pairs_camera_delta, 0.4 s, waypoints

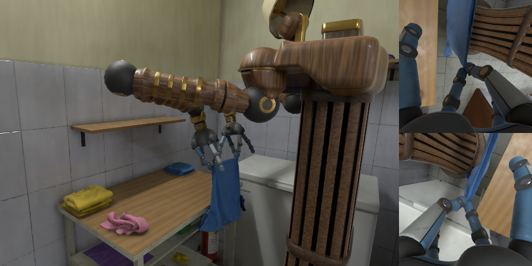R 209 116 1317, 15 99 -8, -43 14 89, 0, tips 0 -10 181, 116 0 177, 0 8 183, -116 0 177. L 58 155 1101, 27 96 8, 90 -28 32, 0, tips 0 11 182, 116 0 177, 2 -7 182, -116 0 177. Base. Camera 592, 3 -98 -17

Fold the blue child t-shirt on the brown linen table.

R: position x=-5 y=+52 z=+12 rotation rx=+3.0 ry=+5.0 rz=+2.1 thumb thumb_x=+0 thumb_y=+13 thumb_z=-7 index index_x=+1 index_y=+0 index_z=-1 middle middle_x=+0 middle_y=-19 middle_z=-10 ring ring_x=+0 ring_y=+0 ring_z=-1 | L: position x=-5 y=+49 z=+11 rotation rx=+1.2 ry=-0.4 rz=+2.5 thumb thumb_x=+0 thumb_y=-16 thumb_z=-9 index index_x=+0 index_y=+0 index_z=+0 middle middle_x=-1 middle_y=+18 middle_z=-10 ring ring_x=+0 ring_y=+0 ring_z=+0 | base forward=+0 left=+0 turn_left=+0.0
